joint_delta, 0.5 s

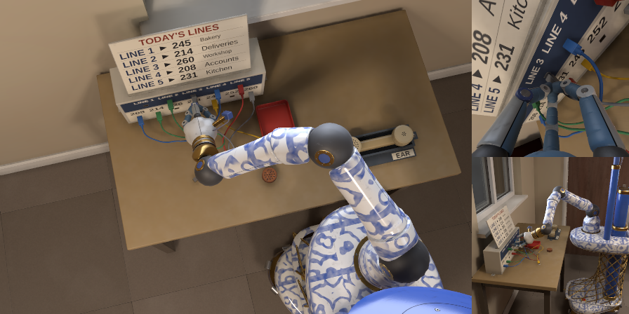R joints -22 55 43 95 64 -67 125, 585 394 131, 87 0 -50, -50 0 -87, 0, tips 0 0 146, 7 6 143, -6 8 147. Torso joints 517. Base. Camera 76 387 1510, 24 -5 -97, -23 -97 -1

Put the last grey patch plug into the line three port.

R497501497503498493507520t500480500i513506503m489503500 B500500499
